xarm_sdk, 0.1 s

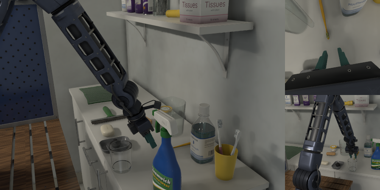R 233 566 60, 0 40 -92, 100 0 0, 34. Camera 1078 203 586, -87 35 -34, 38 92 -3
arm.set_servo_cartesian([232.9, 565.9, 59.6, 179.9, -23.7, 89.8])
arm.set_gripper_position(259)

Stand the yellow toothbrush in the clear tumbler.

arm.set_servo_cartesian([230.7, 574.2, 57.1, 179.7, -27.3, 89.9])
arm.set_gripper_position(228)
